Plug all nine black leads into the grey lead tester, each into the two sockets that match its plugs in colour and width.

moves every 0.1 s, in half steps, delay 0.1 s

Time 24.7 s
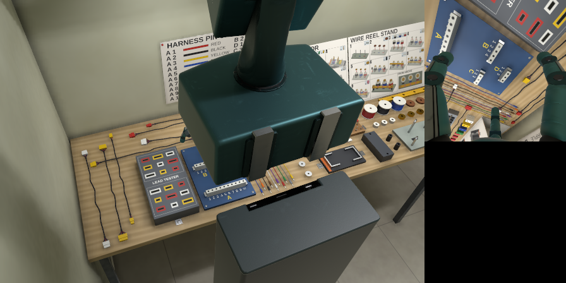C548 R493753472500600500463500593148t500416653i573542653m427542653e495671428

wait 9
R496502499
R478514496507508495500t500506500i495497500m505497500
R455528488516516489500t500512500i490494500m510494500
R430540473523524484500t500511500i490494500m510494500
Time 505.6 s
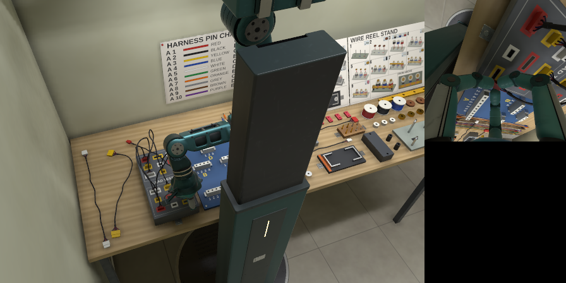C548 R479773424504599515466487593012t500489636i511507637m484509640e531702456

R519522453489498496500
R511530474
R506528489496500499500
R501522496
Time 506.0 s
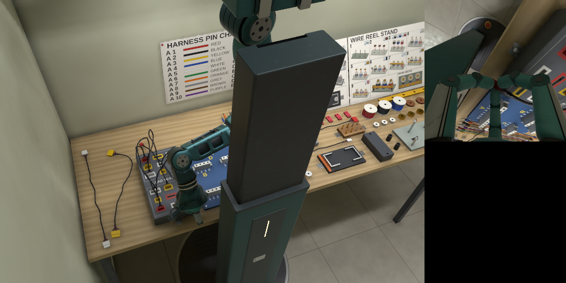C548 R484777413507599509464494593012t500489636i511507637m484509640e528702457

R500516500
R500512500
R500510500
hold
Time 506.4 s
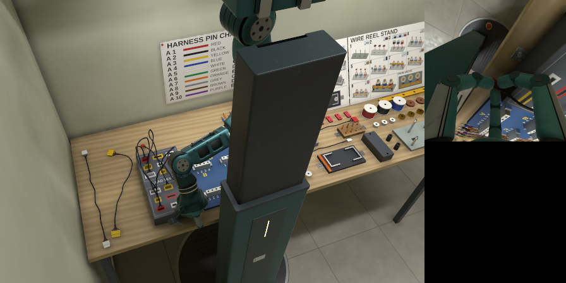C548 R484781412507599508464495593012t500489636i511506637m484509640e527703456

R500496502
R500484502
R499472506502500500500
R496464511504500501500
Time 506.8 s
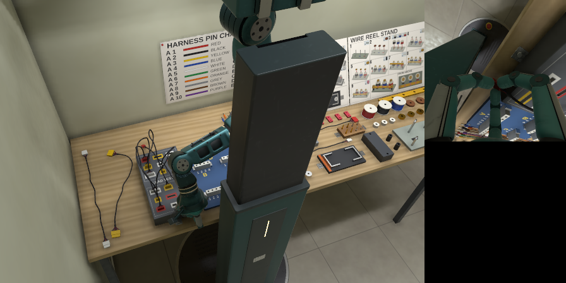C548 R484780412507599508464495593012t500489636i511506637m484509640e528703457

R486462530513500504500
R476466551523498508500
R469478568529500509500i492496494m516491484
R466492577533500510500i513507515m500500501
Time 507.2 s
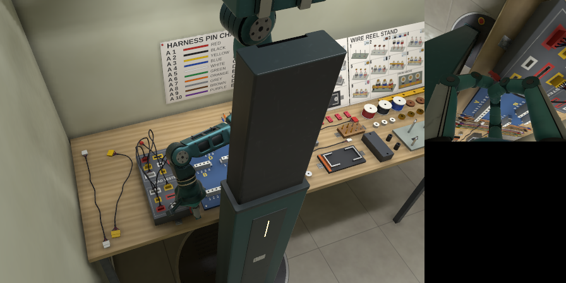C548 R481772419504598517463486592001t500488637i492495618m496502632e529702457

R465502579534500512500i516509519m495503503
R468506573534500512500i517510518m495503503
R475508560529498509500t500501500m498501500
R480510543521498508500
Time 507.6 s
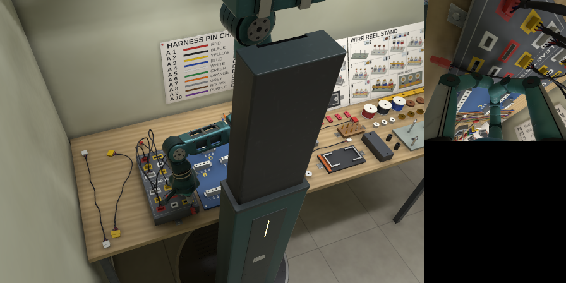C548 R474772436496592540466461586000t500488637i500500628m490506638e529702456

R487510528513500504500
R493506515508500503500
R497502508
hold
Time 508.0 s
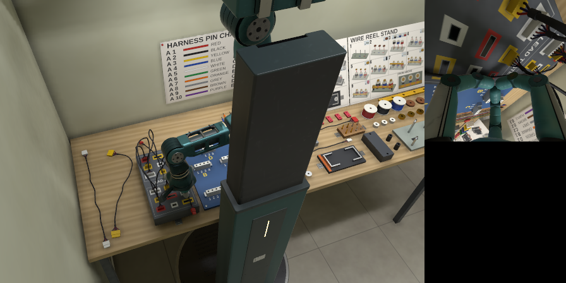C548 R471773443493587550467451581005t500489637i509505636m491505637e529703455

hold
Ri501501501
hold
hold
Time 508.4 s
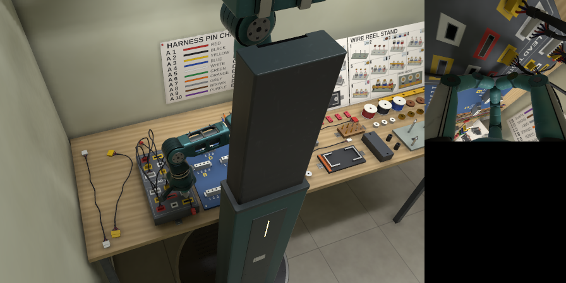C548 R471773444492586550467451580005t500489637i509505636m491505637e529703455

hold
hold
hold
hold
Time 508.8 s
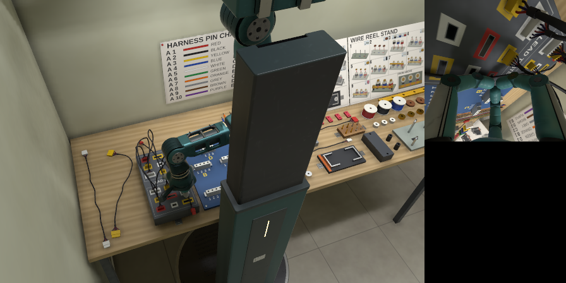C548 R471773444492586550467451580005t500489637i509505636m491505637e529703455

hold
hold
hold
hold
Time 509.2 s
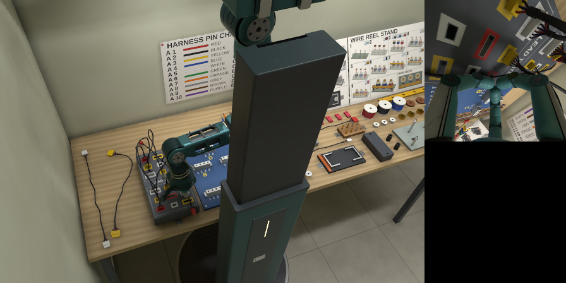C548 R471773444492586550467451580005t500489637i509505636m491505637e529703455

hold
R504494489496500499500t500497500i503502501m498501500
R513486476490500498500t500492500i509505500m493504500
R524486458478500498500t500490500i509505500m491505500
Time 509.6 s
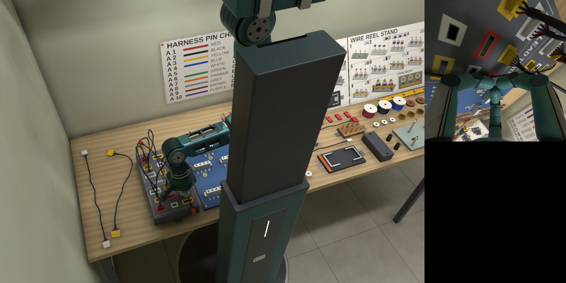C548 R471773443492587549467451581006t500488637i510506637m490506636e529702456

R534488439465500500500
R537492430456500498500
R539496430450500497500
R536500437450500497500
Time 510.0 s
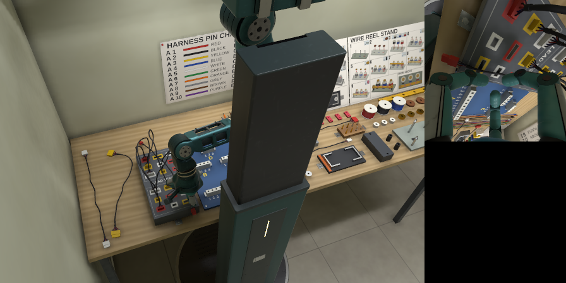C548 R478771430493596527467472590026t500479637i518511637m482510636e534701459

R530504449454500498500
R519506465465500500500
R510504479478500500500
R504502491
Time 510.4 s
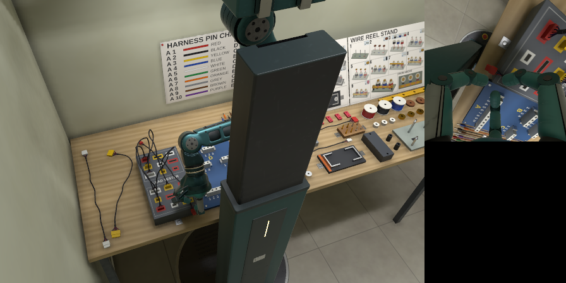C548 R484771418494600496466502594026t500479637i519511637m482511637e542699459

R500500498496500499500
hold
hold
hold
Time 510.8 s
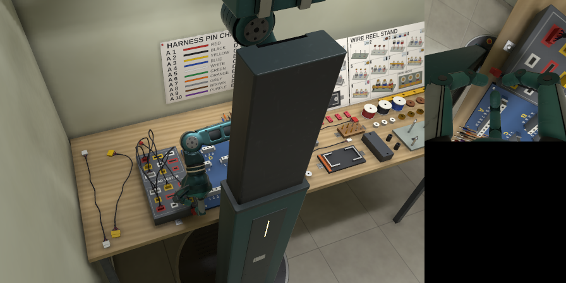C548 R484771417494599490466507594027t500479637i519511637m482511637e542699458

R497516495500498500500
R494530491500496502500
R494528491
R495522493
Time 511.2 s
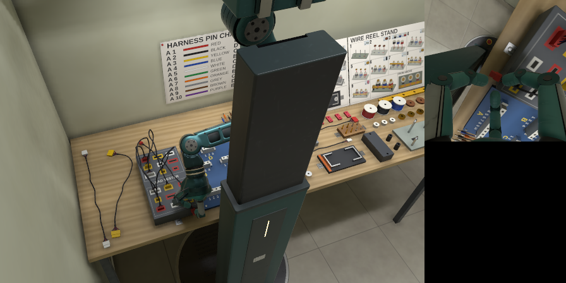C548 R484775416494599490465507593027t500479637i519511637m482511637e541700458

R497516495
R500510500
R500506500
R500506500
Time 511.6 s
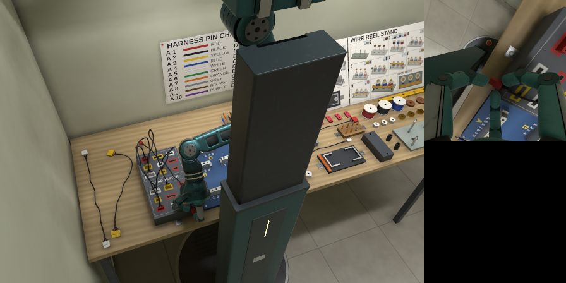C548 R483778415494599490465507593026t500479637i519511637m482510635e539700458

Rm499501502
Rm498501503
hold
hold
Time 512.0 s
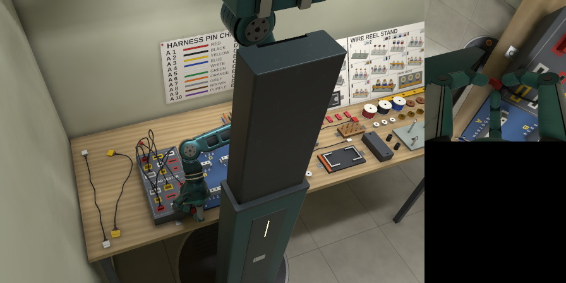C548 R483778415494599491465507593026t500478637i519511637m483510635e539700458

Rt500506500i495497500m503498502
Rt500511500i491495500m508495502
Rt500503498i495497497m503498499
Rt500507494i489494491m509495493
Rt500510491i483490484m515491486
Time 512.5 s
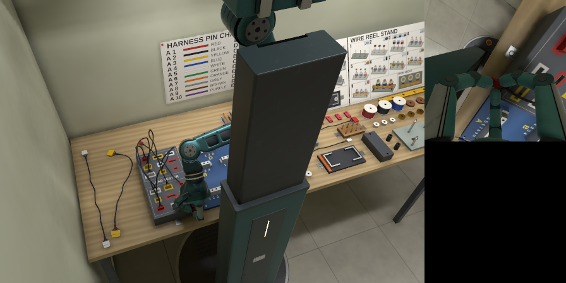C548 R483778415494599491465507593015t500486635i515509637m486508636e539700458

Rt500511493i481489484m517490487
Rt500506497
Rt500501500
Rt500499501
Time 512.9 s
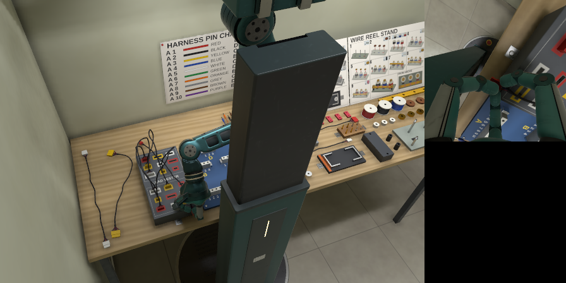C548 R483778415494599490465507593007t500497628i515509637m487507634e539700458

hold
hold
hold
hold
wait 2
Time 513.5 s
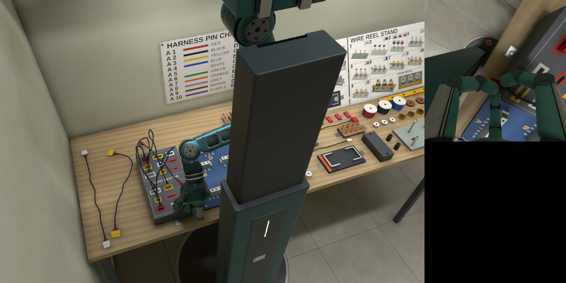C548 R483778415494599490465507593008t500496629i516509638m488507634e539700458

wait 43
R500498500
R500492500
R501482496i480488482
R503478494
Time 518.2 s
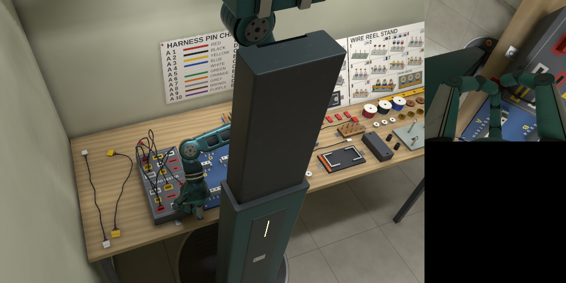C548 R483778415494599490465507593008t500496629i516509638m488507634e539700458

R503486496
hold
hold
Rt500510500
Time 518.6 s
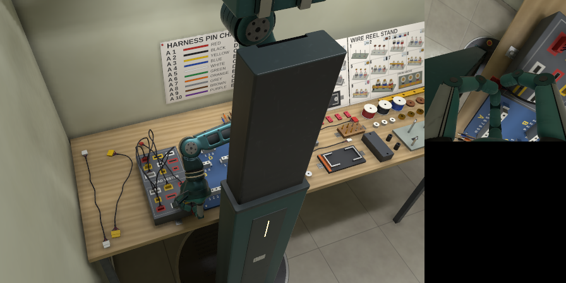C548 R483775414494599490465507593008t500496629i516509638m488507634e540700459

Rt500508505i487492490m509495493
Rt500508505
Rt500506505m510494492
Rt500506505i488493491
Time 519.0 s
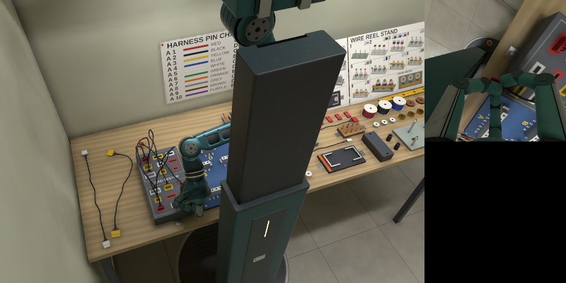C548 R483775414494599490465507593008t500504632i515509638m487507635e540700459

Rt500504506
Rt500498509m512493490
Rt500488513
Rt500486512i491495492m510494492
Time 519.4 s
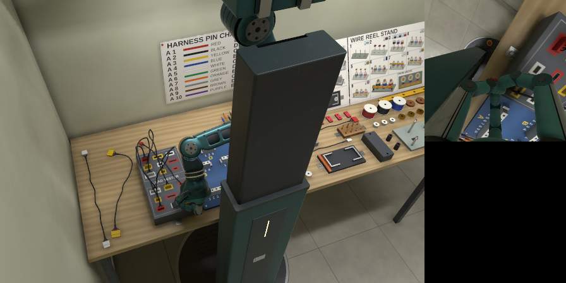C548 R483775414494599490465507593010t500511637i512507636m488507635e540700459

Rt500487509
Rt500488508
Rt500489507
R500498500t500483501i497498500m504498500
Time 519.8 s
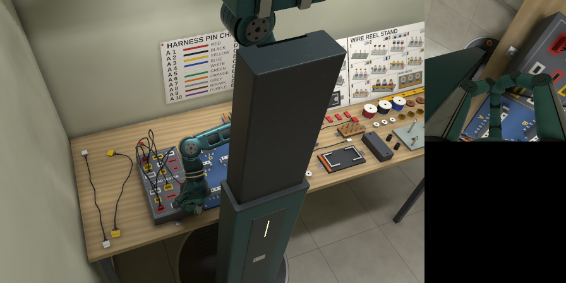C548 R483775414494599490465507593008t500509637i512507636m488507636e540700459

R503488507t500475500i501501500m499501500
R506480513500498502500t500470503i508504500m492504500
R506482513t500483499
R504488511t500493498
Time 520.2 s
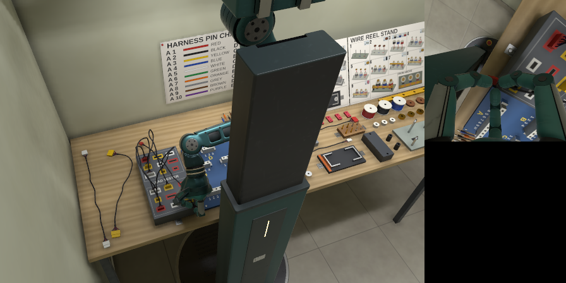C548 R484772416493599490464507593020t500482638i515509636m485509636e541699459

hold
Ri500500501m500500501
Ri499500500
Rm501500500
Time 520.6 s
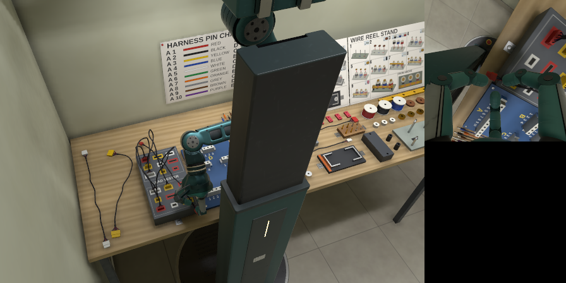C548 R484771417493599490464507593027t500478636i519511637m481511637e543699459

hold
hold
R503514494505490493500
R508526491508482487500
R508528491508482487500
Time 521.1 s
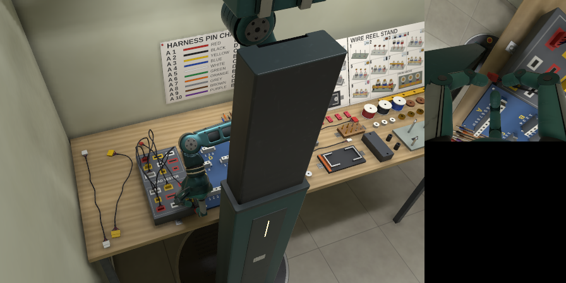C548 R485773416497600492459506591026t500478636i518511636m482511636e541700459

R505522495506488491500
R503514496
R502510498500498498500
R500506500
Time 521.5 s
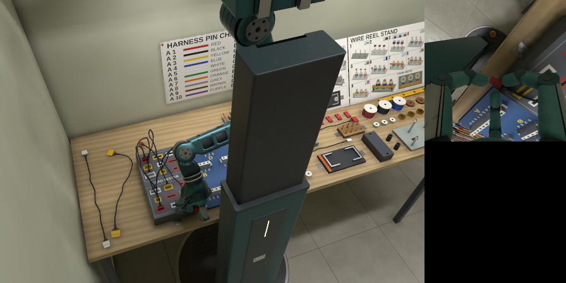C548 R486777415503600496453505588026t500478636i518511636m482511636e535701458

hold
R500502500
hold
hold
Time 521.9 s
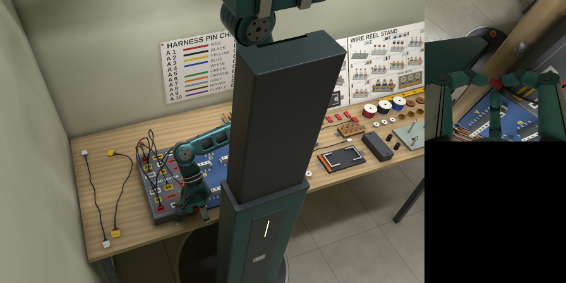C548 R486778415503600496453505588026t500478636i518511636m482511636e534701457

hold
Rt500505500i496498500m504498500
hold
Ri496498500m504498500
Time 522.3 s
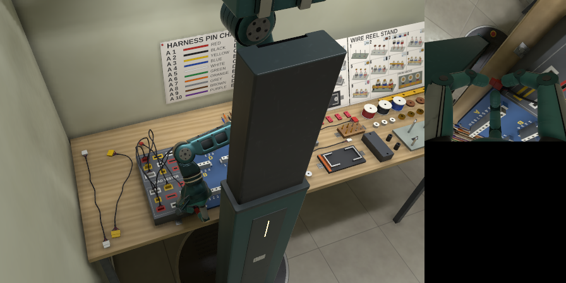C548 R486778415503600496453505588022t500481636i517510636m483510637e534701457

Rt500504500i496498500m504497500
Ri496498500m504498500
Rt500504501i500500499m500500499
Rt500500499i497498497m503498497
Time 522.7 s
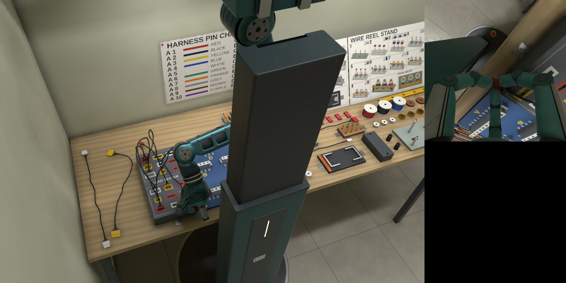C548 R486778415503600496453505588015t500486636i514508638m486508638e534701457

Rt500502497i493496494m507496494
Rt500504495i489494492m511494492
Rt500505496i488493491m512493491
Rt500503498m512493492
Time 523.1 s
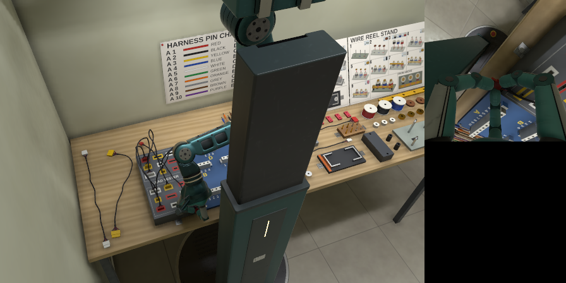C548 R486778415503600496453505588012t500489633i514508637m486508636e534701457

Rt500501500
hold
hold
hold
hold
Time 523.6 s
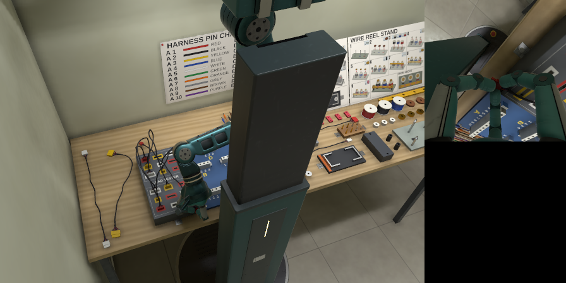C548 R486778415503600496453505588011t500491632i514508637m486508637e534701457

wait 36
R501498494502502500500
R505496485502504502500
R507498473504508503500
R510504465506512503500
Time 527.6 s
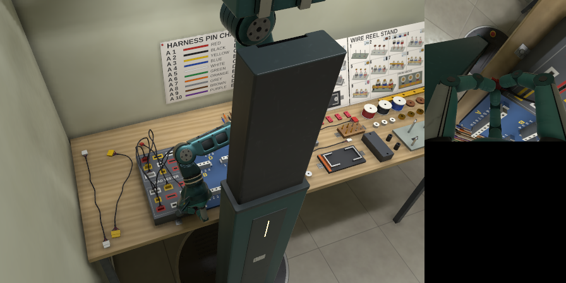C548 R486778413502600496454504589011t500491632i514508637m486508637e534701458

R508508465506510503500
R507510473502508502500
R505506485500506500500
R503502496500502500500
